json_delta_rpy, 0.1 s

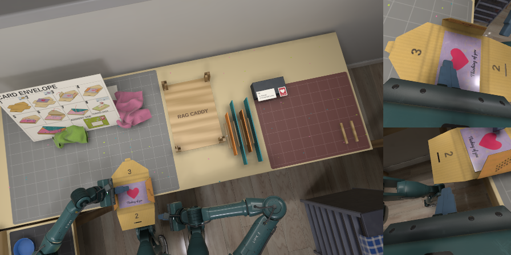R 272 -4 812, -2 72 -70, 100 2 0, 0. L 416 137 819, 3 -68 -73, -100 -4 0, 0. Base. Camera 440 -162 2092, 16 -2 -99, -15 -99 0

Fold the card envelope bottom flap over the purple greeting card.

{"right": {"position": {"x": -0.9, "y": 9.3, "z": -9.8}}, "left": {"grip": 0.01}}
